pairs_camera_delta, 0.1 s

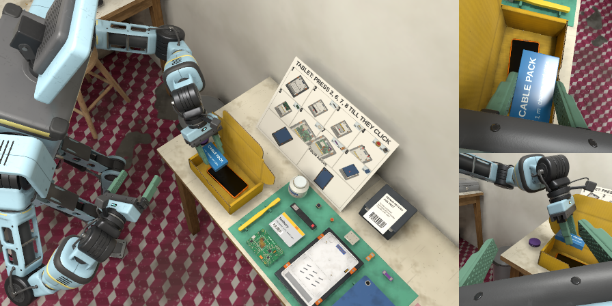R -248 68 1150, 39 -76 52, 86 9 -50, 110. L -51 7 1302, 34 79 51, -79 53 -30, 48. Base. Camera 1261, 0 -50 -86

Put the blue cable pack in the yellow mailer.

R: position x=+0 y=+0 z=+0 rotation rx=+0.0 ry=-0.1 rz=+0.0 | L: position x=+8 y=+10 z=+14 rotation rx=-0.3 ry=+0.1 rz=-0.4 grip=-10 | base forward=+0 left=+0 turn_left=+0.0
